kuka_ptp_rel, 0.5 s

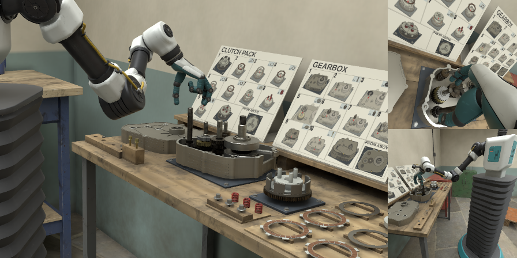R joints 25 28 90 -9 -103 64, 471 -503 194, -1 0 -100, 23 -97 -1, 70, tips 15 4 125, 24 89 126, 6 89 125, -10 40 65, -21 39 58. Torso joints 453. Base. Camera -1330 -588 534, 97 4 -23, 5 -100 3

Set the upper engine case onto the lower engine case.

PTP_REL {A1 0.19, A2 -0.23, A3 -0.22, A4 -0.29, A5 0.03, A6 -0.12}
SET_ring({ring_x 0.0, ring_y 0.0, ring_z 1.0})
SET_base({forward 2.1, left 1.1, turn_left -0.13})
